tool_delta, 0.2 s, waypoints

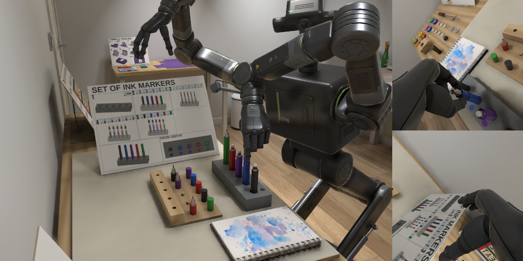R -139 163 1188, 0 100 0, -81 0 -58, 96, tips 15 -12 123, 21 106 124, 4 106 125, -13 107 122, -28 104 102. L 135 396 865, 0 100 1, 2 -1 100, 4, tips 15 -33 124, 16 -60 125, 7 -44 66, -9 -40 58, -21 -40 53. Base. Camera 536, -1 35 94, 100 2 0

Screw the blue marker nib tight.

R500500500500500500500 L500501500500499556496t502484495i502516494m500500497r500499498l500499498 B500500500
